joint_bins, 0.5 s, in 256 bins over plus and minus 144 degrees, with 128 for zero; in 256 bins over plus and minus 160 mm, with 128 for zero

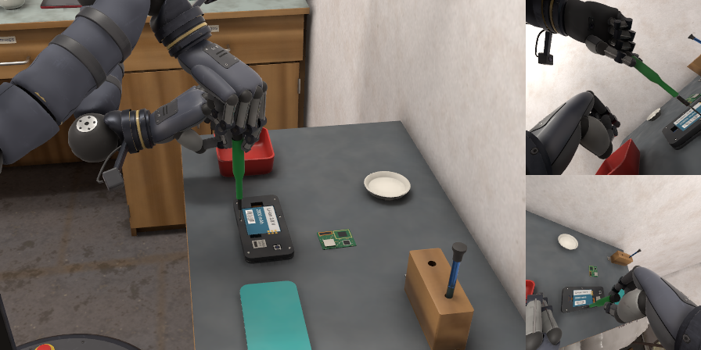R joints 10 12 -47 118 -23 -104 60, 420 -96 1024, 0 -10 -99, 93 -37 3, 3, tips 16 34 124, 17 59 125, 6 45 63, -10 43 56, -22 42 50. L joints 15 11 -89 78 -79 -96 103, 414 21 962, 84 25 -49, -51 3 -86, 0, tips 21 -44 80, 18 -48 125, 6 -43 74, -10 -40 67, -22 -39 60. Torso joints 921. Base. Camera 509 -868 1489, -6 83 -56, 100 7 -1

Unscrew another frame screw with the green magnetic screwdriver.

128 128 128 128 128 128 128 0 128 128 128 128 128 128 128 128 128 128 128 128 128 128 128 128 128 128 128 128 128 128 0 128 128 128 128 128 128 128 128 128 128 128 128 128 128 128 128 128 128 128
